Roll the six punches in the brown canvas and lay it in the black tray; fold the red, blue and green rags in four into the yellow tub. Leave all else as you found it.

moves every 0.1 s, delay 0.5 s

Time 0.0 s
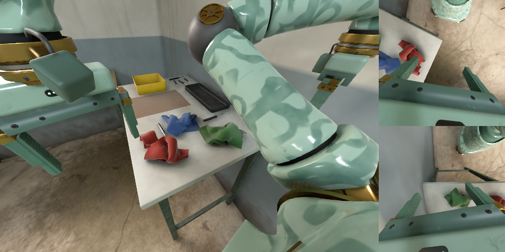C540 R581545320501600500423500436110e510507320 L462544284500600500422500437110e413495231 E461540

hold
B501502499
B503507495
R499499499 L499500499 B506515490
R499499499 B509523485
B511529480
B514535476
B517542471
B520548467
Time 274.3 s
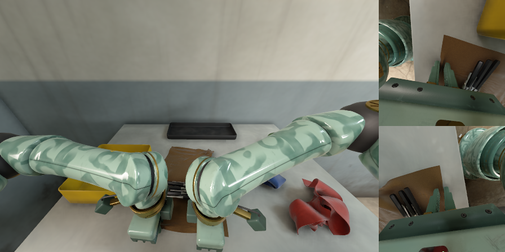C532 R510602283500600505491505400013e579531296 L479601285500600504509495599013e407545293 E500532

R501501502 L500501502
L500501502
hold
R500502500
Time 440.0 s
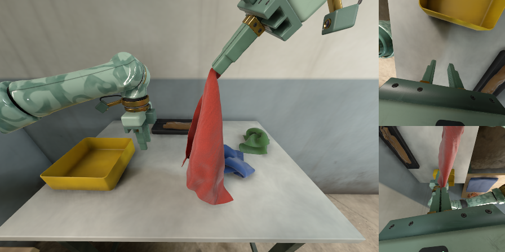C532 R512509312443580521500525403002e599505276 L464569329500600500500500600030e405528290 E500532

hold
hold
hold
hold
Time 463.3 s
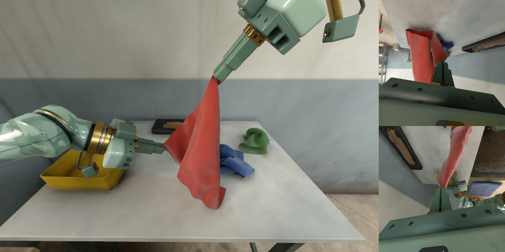C532 R513512312446580527500532405002e601506275 L480559315576554537468482593002e374545265 E500532

R501504499 L484479498501504511500
R501504499 L485479498501503512500
R501505500500501499500 L486478498501502513500
R502505500 L487478498501501513500
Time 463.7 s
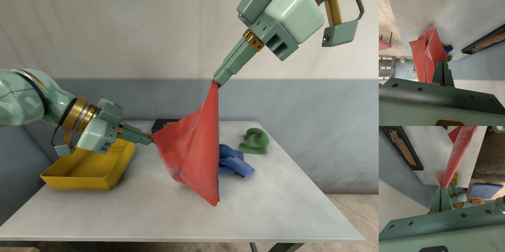C532 R513514312447580528500533406002e601506275 L473551314569566531478478595002e374538264 E500532

R501505499 L487478499502500512500
R501505499501500499500 L488478499502500512500
R501505499 L489478499502500512500
R501505499 L489478498502500512500
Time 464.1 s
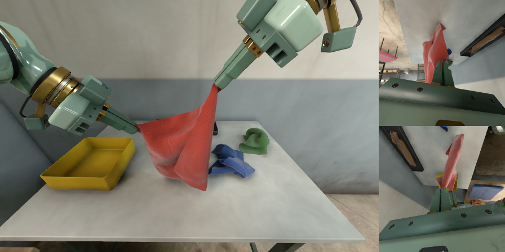C532 R514516312448580529500534406002e602507275 L466542313558576528487474596002e376531265 E500532

R501504499 L489479498502500512500
R501504499500501499500 L490480499502500511500
R501503499 L491484499501500509500
R500502499 L494489499501500506500
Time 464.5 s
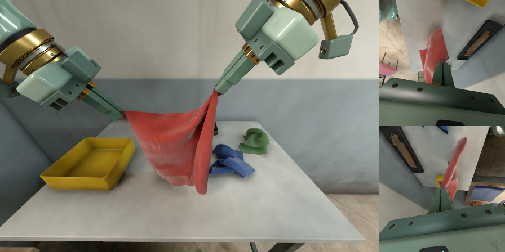C532 R514519312449581530500534406002e603508275 L460532312544585530493470595002e379522266 E500532

R500501500 L496493499501500503500
hold
L500499500500500501500
hold
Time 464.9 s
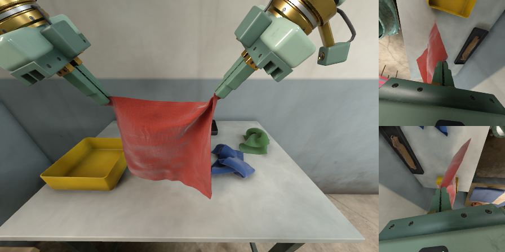C532 R514521312450581530500534406002e603509275 L456523312530590532499466594002e384512266 E500532

hold
L500499499
hold
hold
